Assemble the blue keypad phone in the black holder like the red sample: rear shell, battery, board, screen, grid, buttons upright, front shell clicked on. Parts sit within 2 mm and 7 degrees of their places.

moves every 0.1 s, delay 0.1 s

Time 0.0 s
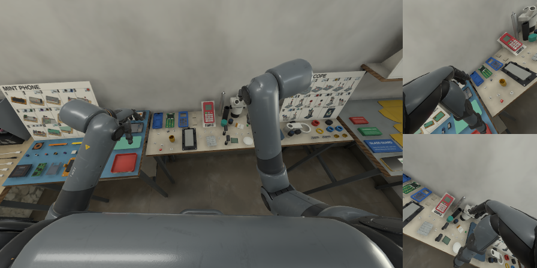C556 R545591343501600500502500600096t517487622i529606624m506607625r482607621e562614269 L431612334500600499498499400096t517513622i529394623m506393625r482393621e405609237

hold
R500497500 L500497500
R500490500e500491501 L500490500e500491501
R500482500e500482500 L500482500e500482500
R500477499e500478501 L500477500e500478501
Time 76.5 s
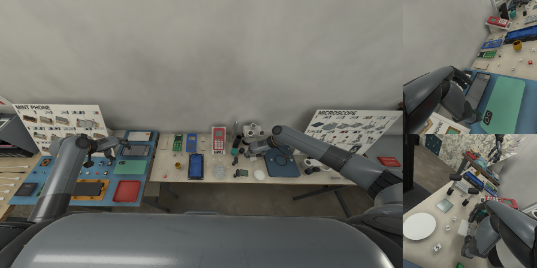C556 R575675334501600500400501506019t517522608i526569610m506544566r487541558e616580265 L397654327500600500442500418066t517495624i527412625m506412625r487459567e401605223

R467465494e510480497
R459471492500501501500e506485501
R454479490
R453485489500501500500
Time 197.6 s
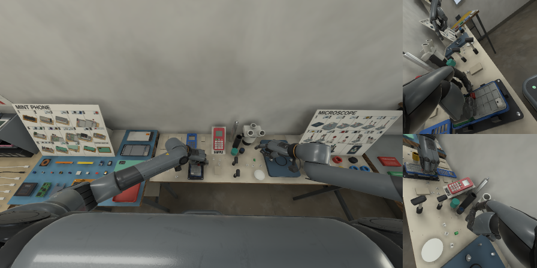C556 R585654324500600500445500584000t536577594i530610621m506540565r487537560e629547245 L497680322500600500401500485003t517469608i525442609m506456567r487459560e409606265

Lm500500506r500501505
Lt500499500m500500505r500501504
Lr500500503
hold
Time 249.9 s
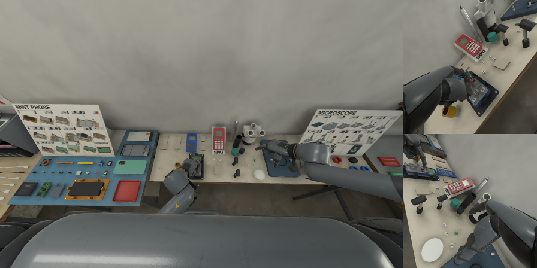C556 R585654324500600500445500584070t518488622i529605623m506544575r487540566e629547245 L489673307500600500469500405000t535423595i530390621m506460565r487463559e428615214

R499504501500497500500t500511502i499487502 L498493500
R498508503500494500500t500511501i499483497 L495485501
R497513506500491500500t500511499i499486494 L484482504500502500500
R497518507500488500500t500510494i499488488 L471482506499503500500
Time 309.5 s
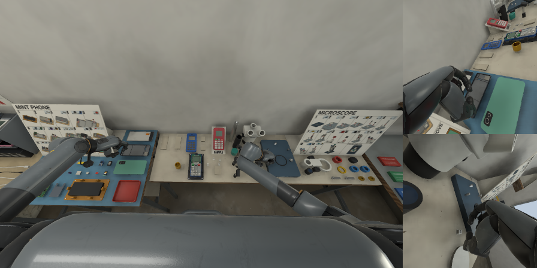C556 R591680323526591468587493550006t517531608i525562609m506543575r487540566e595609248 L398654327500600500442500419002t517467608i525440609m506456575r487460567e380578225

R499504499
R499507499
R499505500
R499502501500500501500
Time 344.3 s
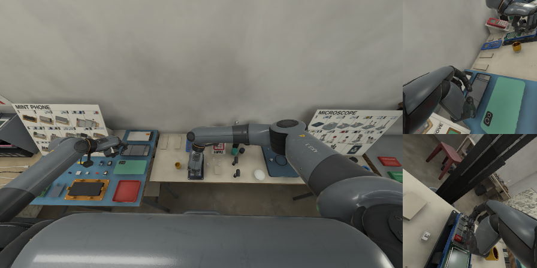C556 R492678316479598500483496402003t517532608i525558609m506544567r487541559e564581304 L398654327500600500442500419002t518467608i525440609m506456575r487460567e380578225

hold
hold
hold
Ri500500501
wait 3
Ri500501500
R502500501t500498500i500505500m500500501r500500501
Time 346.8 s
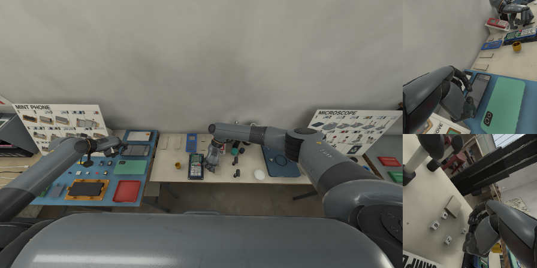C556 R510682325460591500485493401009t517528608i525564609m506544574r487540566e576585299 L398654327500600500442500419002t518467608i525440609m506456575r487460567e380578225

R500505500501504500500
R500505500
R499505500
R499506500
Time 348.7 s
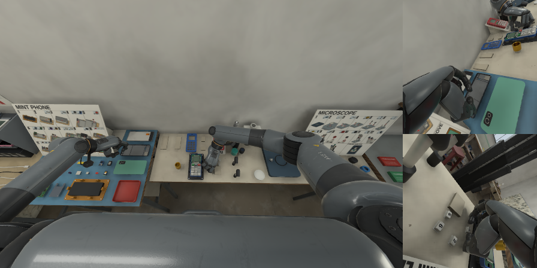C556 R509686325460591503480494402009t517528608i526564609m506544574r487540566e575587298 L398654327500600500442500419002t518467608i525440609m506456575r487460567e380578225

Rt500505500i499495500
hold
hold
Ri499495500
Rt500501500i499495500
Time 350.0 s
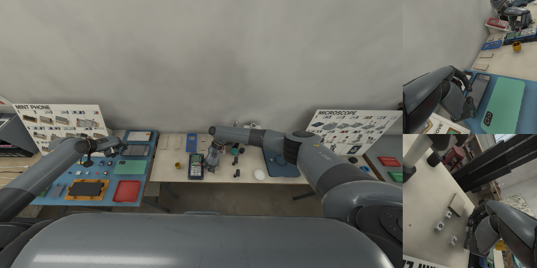C556 R509686325460591503480494402001t517533608i525556609m506544571r487540563e575587298 L398654327500600500442500419002t517467608i525440609m506456575r487460567e380578225

Rm500500497r500501498
R500498500
R500497500
R500496500
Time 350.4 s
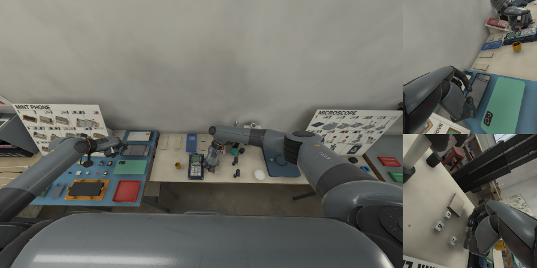C556 R509685325460591503480494402000t517533608i525556609m506544568r487541561e575587298 L398654327500600500442500419002t518467608i525440609m506456575r487460567e380578225

R500493500
R500490500
R499483499499504500500
R498471498499510500500
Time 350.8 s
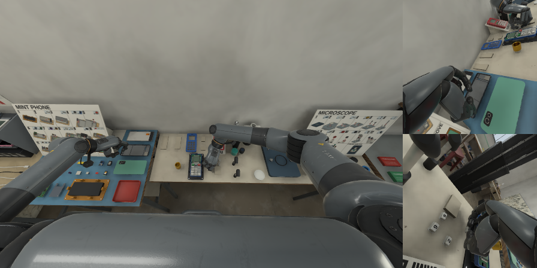C556 R509682325460591503480494402000t517533608i525556609m506544568r487541561e577585298 L398654327500600500442500419002t518467608i525440609m506456575r487460567e380578225

R496468497500516500500e532480497
R494474496500523500500e532481494
R493483495500527500500e528487490
R492490495500528501500e524490489
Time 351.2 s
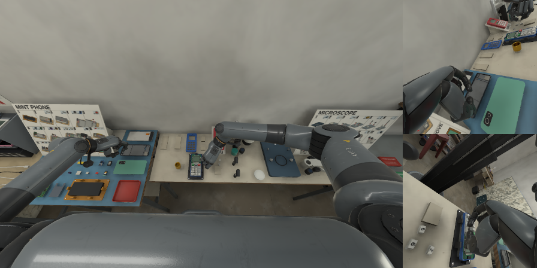C556 R507670324463592514453495412000t517533608i525556609m506544568r487541561e590578297 L397654327500600500442500419002t518467608i525440609m506456575r487460567e380578225

R492495495500528501500
R492498495500528500500
R492499496500526500500
R494500497500521501500
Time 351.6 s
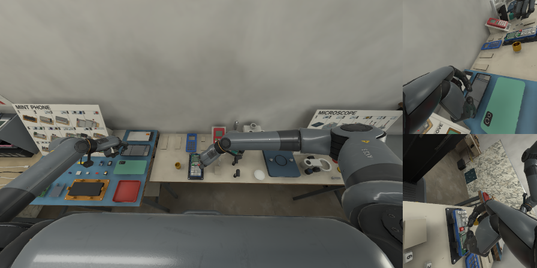C556 R504668323472592528421495439000t517533608i525556609m506544568r487541561e598573293 L397654327500600500442500419002t517467608i525440609m506456575r487460567e380578225

R494500497500517501500e507503493
R492500496500517501500e512528474
R491500495501519501500
R493500496501522501500
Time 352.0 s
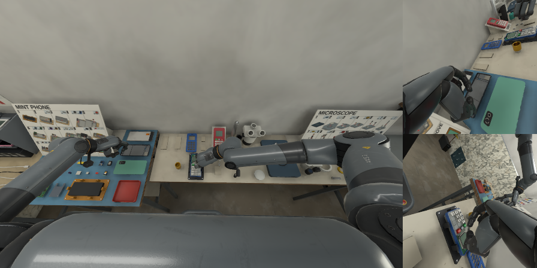C556 R501667321480592534407493463000t517533608i525556609m506544568r487541561e602576289 L398654327500600500442500419002t518467608i525440609m506456575r487460567e380578225

R493501498501525500500
R491502499501527499500
R493508500502525499500
R495516500502521500500
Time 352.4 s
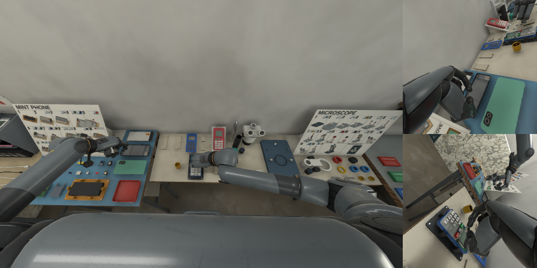C556 R497668321493592539400493499000t517533608i525556609m506544568r487541561e601599266 L397654327500600500442500419002t518467608i525440609m506456575r487460567e380578225

R497519500501514500500
R500516500501507499500
R501511500t500502499r500500499
hold
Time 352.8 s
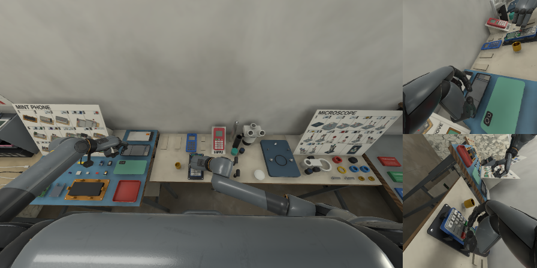C556 R497674320500591541402493516000t517533608i525556609m506544568r487541561e592610251 L398654327500600500442500419002t518467608i525440609m506456575r487460567e380578225

Rr500500501
Ri500498499m500500501r500500501
hold
R502502499
R503506499499501499500
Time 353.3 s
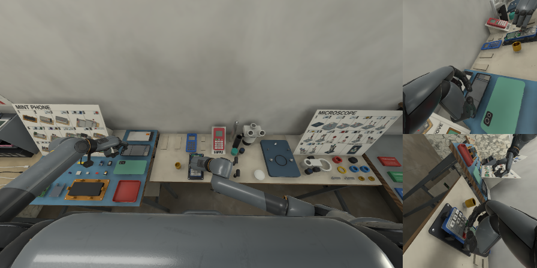C556 R497675320501591541402493516000t517533608i525556609m506544568r487541561e591611250 L398654327500600500442500419002t518467608i525440609m506456575r487460567e380578225

R503507500
R501506500
R500506500
R500505500
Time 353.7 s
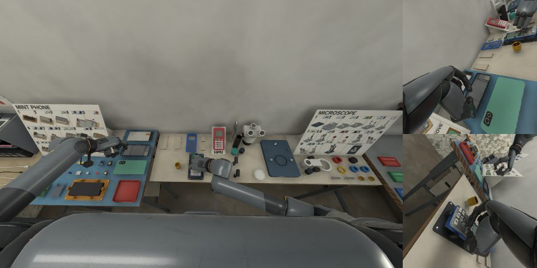C556 R498678320502591540402494517000t517533608i525556609m506544569r487541561e591611250 L397654327500600500442500419002t518467608i525440609m506456575r487460567e380578225

hold
hold
hold
R500501500
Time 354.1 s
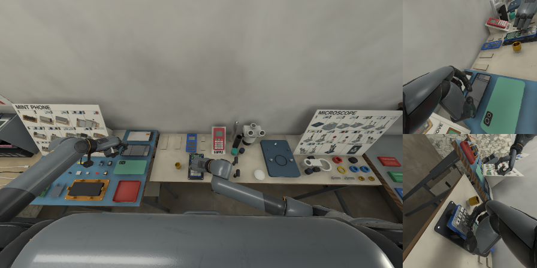C556 R498679320502591540402494517000t517533608i525556609m506544569r487541561e590611250 L397654327500600500442500419002t518467608i525440609m506456575r487460567e380578225

hold
hold
Rt500501500i500499500
Rt500499500i500501500
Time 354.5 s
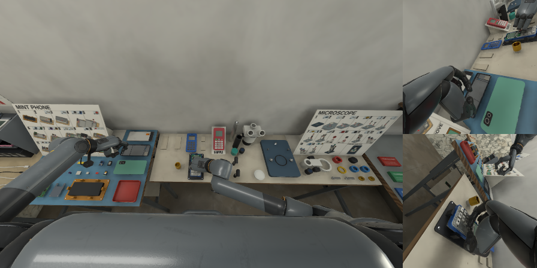C556 R498679320502591540402494517000t517533608i525556609m506544569r487541561e590611250 L397654327500600500442500419002t518467608i525440609m506456575r487460567e380578225

Ri500502500
Rt500498500i500503500
Rt500497500i500504501
Rt500497500i500504501
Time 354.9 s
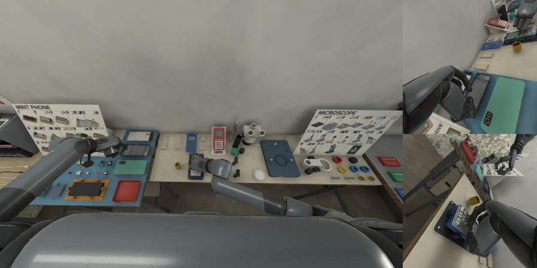C556 R498679320502591540402494517003t517532608i525557608m506544569r487541561e590611250 L397654327500600500442500419002t518467608i525440609m506456575r487460567e380578225

Rt500499500i500504501
hold
hold
Ri500502500
hold
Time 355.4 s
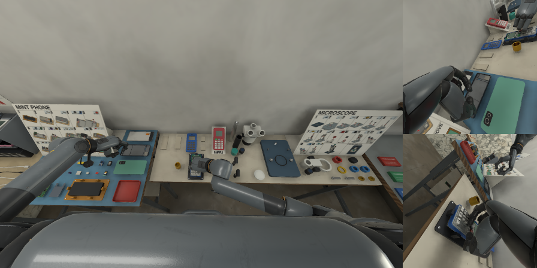C556 R498679320502591540402494517006t517530608i525561609m506544569r487541561e590611250 L397654327500600500442500419002t518467608i525440609m506456575r487460567e380578225

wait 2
R504497501499499500500
R510495504498498500500i500500501
R519496509497495500500i500501500m500500501r500500501
R527499512495491500500i500499500m500500503r500499503
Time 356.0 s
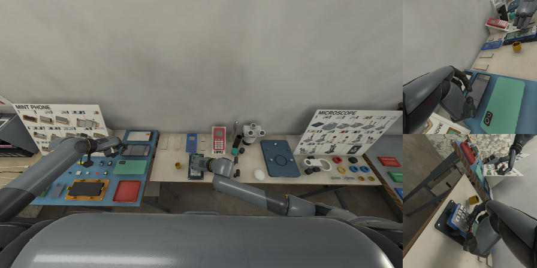C556 R500678321501592539401495516007t517530608i525562609m506544569r487541561e593610252 L398654327500600500442500419002t518467608i525440609m506456575r487460567e380578225

R533500515493489500500t500501500m500500505r500499504
R536500516492489500500r500499504
R535500516493490499500m500500503r500500503
R532500515494491499500
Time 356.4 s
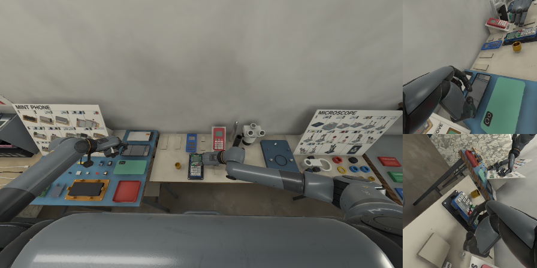C556 R511678326497595532400495503006t517530608i525561609m506544572r487540564e604593270 L397654327500600500442500419002t518467608i525440609m506456575r487460567e380578225

R530502514494492499500m500500501e498451544
R528504514495493498500e493465533
R521506511496494499500
R510509505497496500500
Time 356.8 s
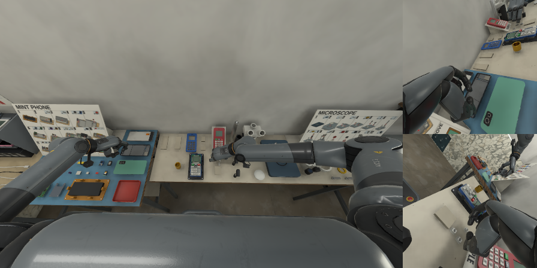C556 R526679332494597523401497489005t517531608i525561609m506544574r487541566e606574286 L398654327500600500442500419002t518467608i525440609m506456575r487460567e380578225

R504509501498498500500
R501506500
hold
R500500500
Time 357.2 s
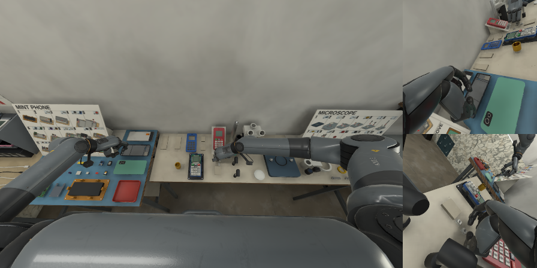C556 R529682334493598520401496486005t517531608i525561609m506544574r487541566e604576287 L397654327500600500442500419002t517467608i525440609m506456575r487460567e380578225

hold
R500500500500498499500
R499502500500494499500
R498504500500492500500
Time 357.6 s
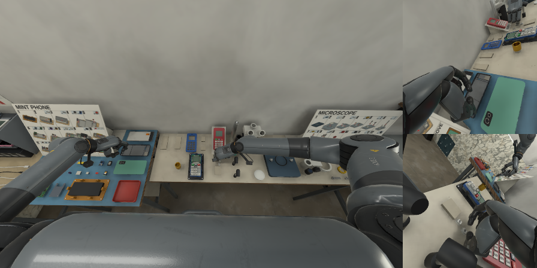C556 R529682334494598520401497484005t517531608i525561609m506544574r487541566e604576287 L397654327500600500442500419002t518467608i525440609m506456575r487460567e380578225

R499506500499494500500
R499506500
R500505500
R500505500
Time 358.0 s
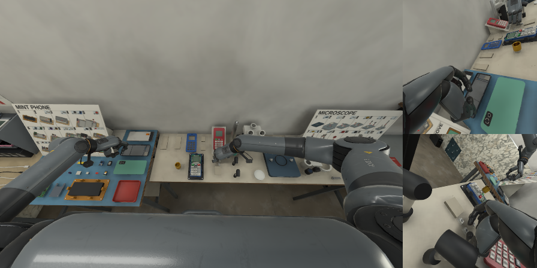C556 R528684334492598518403497476005t517531608i525561609m506544574r487541566e602579287 L398654327500600500442500419002t518467608i525440609m506456575r487460567e380578225

R500505500
R500506500
R500506500
R500505500
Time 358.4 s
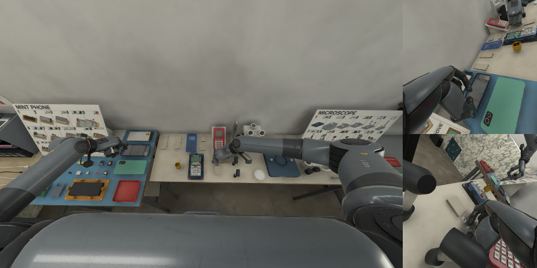C556 R528687334493598518403497477005t517531608i525561609m506544574r487541566e600581287 L397654327500600500442500419002t517467608i525440609m506456575r487460567e380578225

R500499500t501500500i500501500
hold
hold
hold
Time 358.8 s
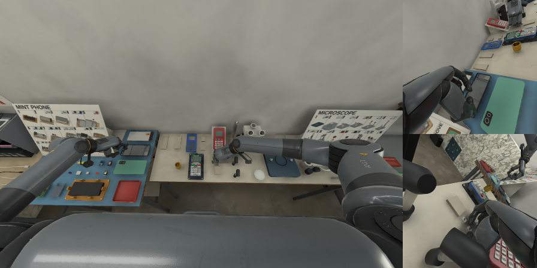C556 R528687334493598518403497477005t517531608i525561609m506544574r487541566e600581287 L397654327500600500442500419002t518467608i525440609m506456575r487460567e380578225

hold
hold
R500499500
R501498500
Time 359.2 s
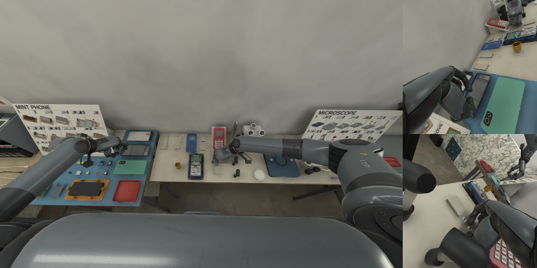C556 R528687334493598519403497477005t518531607i525562609m506544574r487541566e600581287 L398654327500600500442500419002t518467608i525440609m506456575r487460567e380578225

hold
hold
hold
Rt500505500i500495500
R500500500
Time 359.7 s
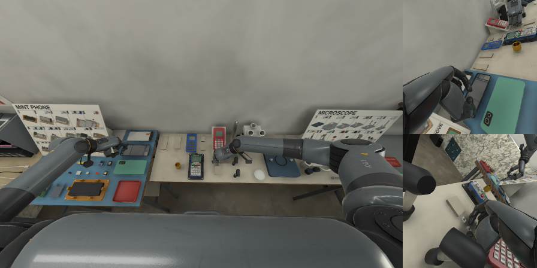C556 R528686334493598519403497477005t518531607i525562609m506544574r487541566e601580287 L397654327500600500442500419002t518467608i525440609m506456575r487460567e380578225

hold
Rt500503500i500495500
Ri500495500
Rt500498500i500499500
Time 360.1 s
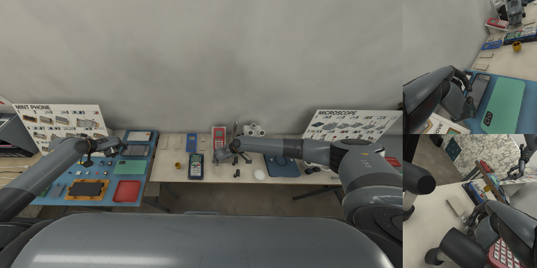C556 R528686334493598518403497477000t518536608i525557609m506544574r487541566e601580287 L397654327500600500442500419002t518467608i525440609m506456575r487460567e380578225

Rt500501498i500499498m500500499r500500499
Rm500500497r500500497
Rt501504499i500497499
Rm500500497r500500497
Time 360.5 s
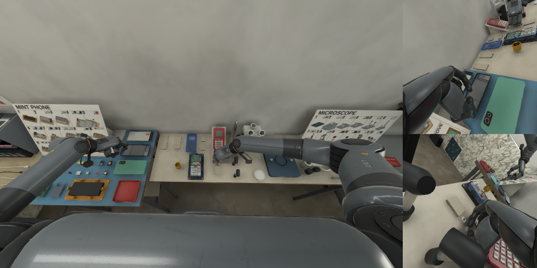C556 R528686334493598518403497477000t517535607i525555608m506544573r487541565e601580287 L397654327500600500442500419002t518467608i525440609m506456575r487460567e380578225

Rm500500497r500500497
R500499500m500500497
R500497500m500500497r500501498
R500495500t500503498i500497498r500501498
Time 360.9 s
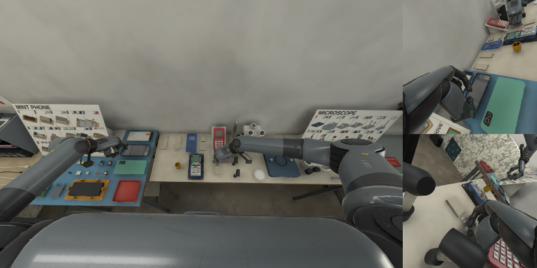C556 R528686334493598518403497477000t517536608i525555609m506544570r487541562e601580287 L398654327500600500442500419002t518467608i525440609m506456575r487460567e380578225

R500494500
R499492499500499500500
R498489498500498500500
R492482494500492501500
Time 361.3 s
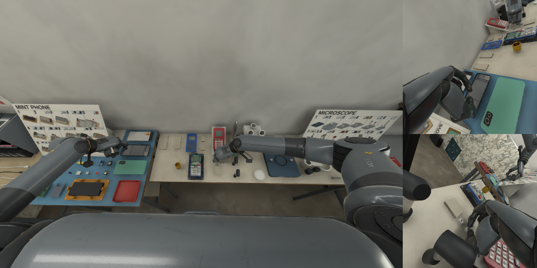C556 R528683334493598519403497476000t517536608i525555609m506544568r487542560e602578287 L397654327500600500442500419002t518467608i525440609m506456575r487460567e380578225

R485476490500485501500
R479478486500479500500
R476485484500475500500e487496514
R474491484500473500500
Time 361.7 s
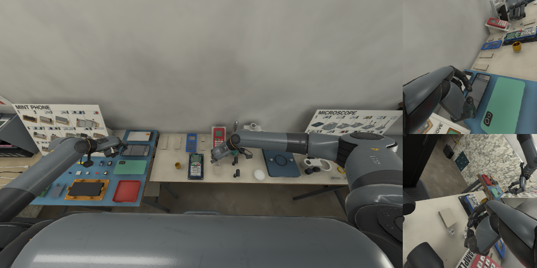C556 R522675329488598517410497457000t517536607i525555609m506544568r487542560e602575289 L397654327500600500442500419002t518467608i525440609m506456575r487460567e380578225

R474494483500472500500
R475497483499472500500
R475498484499473501500
R474499484500473501500e469505515
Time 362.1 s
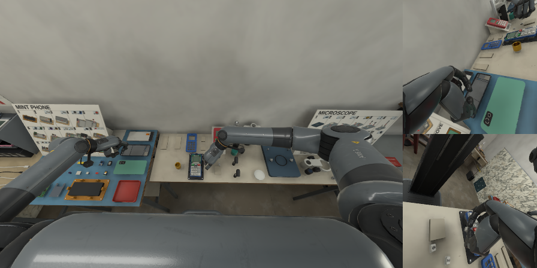C556 R510672322482598511436497423000t517536607i525555609m506544568r487542560e593577296 L398654327500600500442500419002t518467608i525440609m506456575r487460567e380578225

R474500483500474500500e466503515
R478502486500477499500
R482505489500481500500
R489508493500488500500
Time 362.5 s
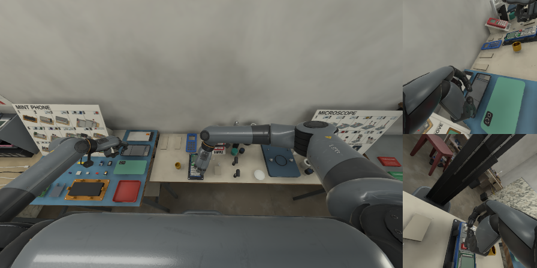C556 R500672315479598503469496405000t517536607i525555609m506544568r487542560e579580301 L398654327500600500442500419002t518467608i525440609m506456575r487460567e380578225

R496509496500494500500
R500506498
hold
hold
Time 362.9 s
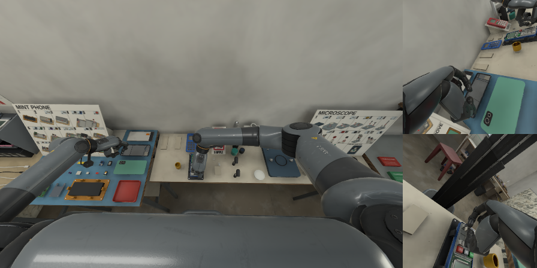C556 R496675312479598500482496402000t517536607i525555609m506544568r487542560e573582302 L398654327500600500442500419002t518467608i525440609m506456575r487460567e380578225

R500500500
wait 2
R500501500
R500502500
hold
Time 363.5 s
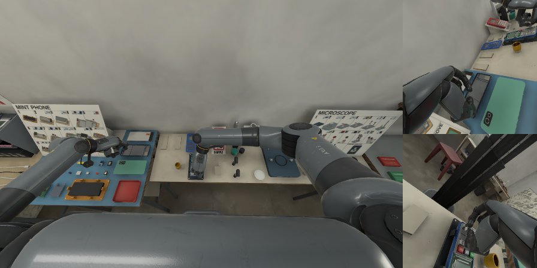C556 R496676313479598500481496402000t517536607i525555609m506544568r487542560e573582302 L397654327500600500442500419002t517467608i525440609m506456575r487460567e380578225

hold
hold
R499501501500499499500
R498503501
R499505501501500499500
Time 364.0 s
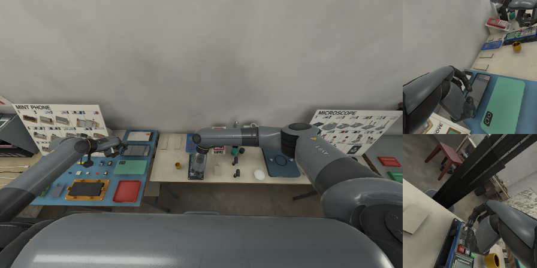C556 R496676313479598500482496402000t517536607i525555609m506544568r487542560e572583302 L397654327500600500442500419002t517467608i525440609m506456575r487460567e380578225

R500506500
R500505500
R500504499
hold
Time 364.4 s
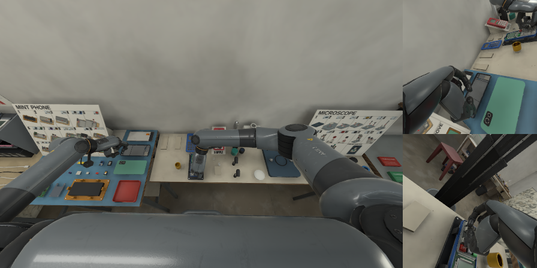C556 R496678313480598501482497402000t517536607i525555609m506544568r487542560e570584302 L398654327500600500442500419002t518467608i525440609m506456575r487460567e380578225

hold
hold
R500500500
hold
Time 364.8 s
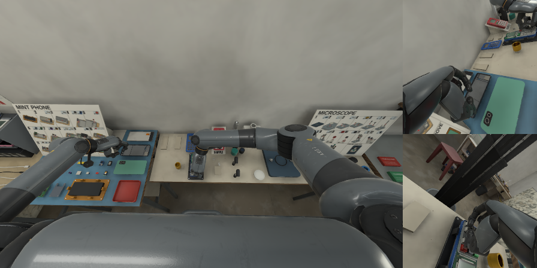C556 R496679313480598501482497402000t517535608i525554608m506544568r487542560e570584302 L397654327500600500442500419002t518467608i525440609m506456575r487460567e380578225

hold
hold
R500500500
hold
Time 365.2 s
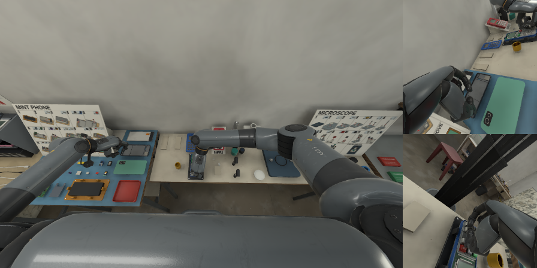C556 R496679313480598501482497402000t517535608i525554608m506544568r487542560e570584302 L398654327500600500442500419002t518467608i525440609m506456575r487460567e380578225

hold
hold
hold
Rt501502499i500499499
Rt500501500i500499500
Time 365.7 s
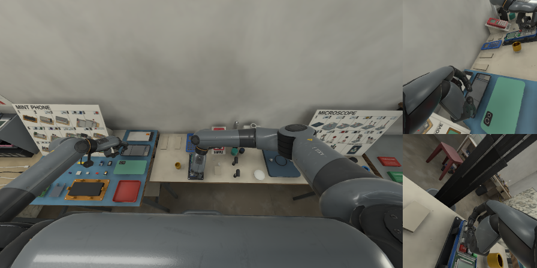C556 R496679313480598501482497402000t517535608i525555608m506544568r487542560e570584302 L398654327500600500442500419002t518467608i525440609m506456575r487460567e380578225

Rt500499500i500501500
Rt500498500i500502500
Rt500497500i500503500
Rt500498500
